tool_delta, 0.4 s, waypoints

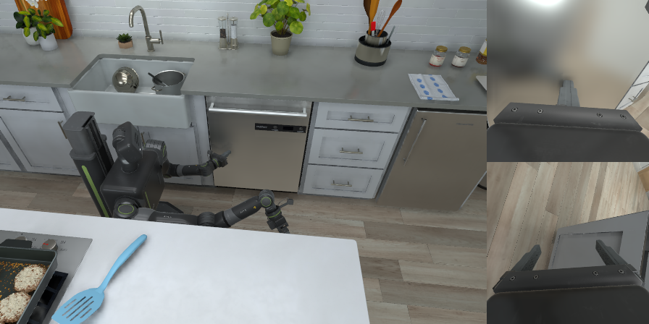R 185 1234 811, 45 77 -45, 22 -59 -78, 110. L -102 1379 1548, 64 2 77, 76 -16 -63, 0. Camera 1853, 0 69 73, 100 1 0

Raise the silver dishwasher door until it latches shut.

R500500500 L497500484500499500500
